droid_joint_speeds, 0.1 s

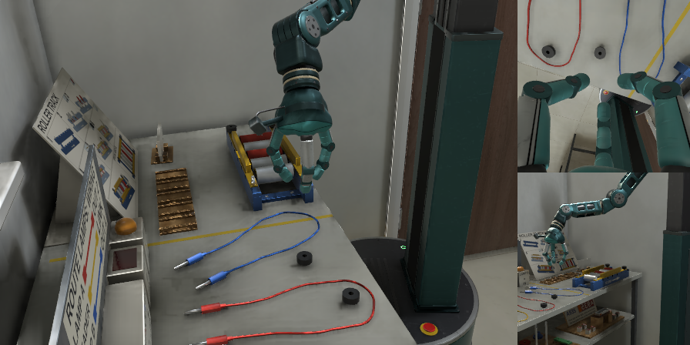R joints -65 32 51 26 -51 136, 272 493 182, 1 0 -100, 13 -99 0, 40, tips 0 -29 153, 24 14 152, -25 14 152. Torso joints 834. Base. Camera 277 1278 603, 8 -88 -46, -100 -7 -5

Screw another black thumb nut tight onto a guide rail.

[-0.01, 0.17, -0.32, 0.21, 0.09, -0.28, 0.72, 0.000, 0.000, 0.000, 0.000, 0.000, 0.000, 0.000, 0.000, 0.000, 0.000, 0.000, 0.000, 0.00]
